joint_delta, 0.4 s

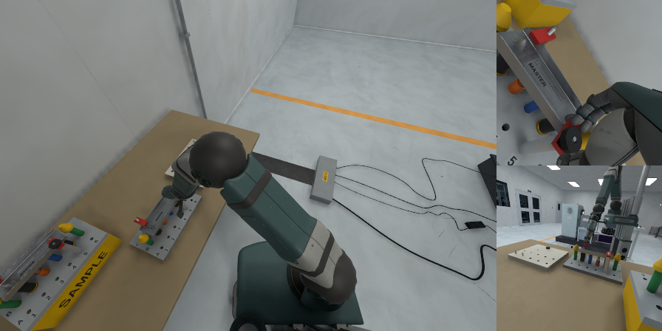R joints -57 46 107 -11 -21, 380 490 146, 22 -6 -97, 28 96 0, 40, tips 14 19 124, 23 74 125, 6 75 125. Torso joints 776. Base. Head 0 54. Camera 13 173 898, 59 0 -81, 0 -100 0

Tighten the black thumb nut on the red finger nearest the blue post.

R499500501498486494t501504500i500496500m500496500 B500500500
